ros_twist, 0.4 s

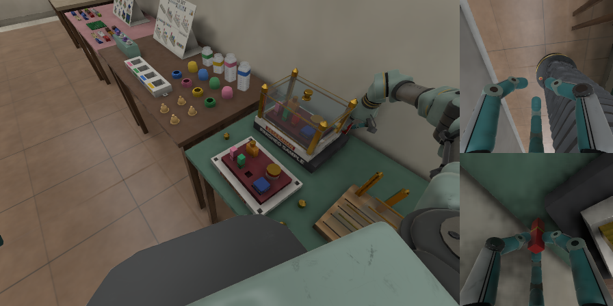R 487 -695 62, 23 -16 -96, 75 66 7, 23, tips 0 -19 146, 17 10 147, -17 10 147. L 299 344 273, 0 0 -100, 67 -74 0, 34, tips 0 25 146, 21 -13 147, -22 -13 147. Base. Camera 93 -26 635, 58 -21 -79, -34 -94 0

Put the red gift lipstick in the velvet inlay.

right_twist: {linear: {x: 0.000, y: 0.000, z: 0.000}, angular: {x: 0.00, y: 0.00, z: 0.00}}
right_gripper: {position: 0.005}
right_thumb: {thumb_x: 0.000, thumb_y: 0.033, thumb_z: -0.011}
right_index: {index_x: -0.037, index_y: -0.022, index_z: -0.016}
right_middle: {middle_x: 0.036, middle_y: -0.021, middle_z: -0.016}
left_twist: {linear: {x: 0.000, y: 0.000, z: 0.000}, angular: {x: 0.00, y: 0.00, z: 0.00}}
left_gripper: {position: 0.034}
left_thumb: {thumb_x: 0.000, thumb_y: 0.000, thumb_z: 0.000}
left_index: {index_x: 0.000, index_y: 0.000, index_z: 0.000}
left_middle: {middle_x: 0.000, middle_y: 0.000, middle_z: 0.000}
cmd_vel: {linear: {x: 0.000, y: 0.000}, angular: {z: 0.000}}
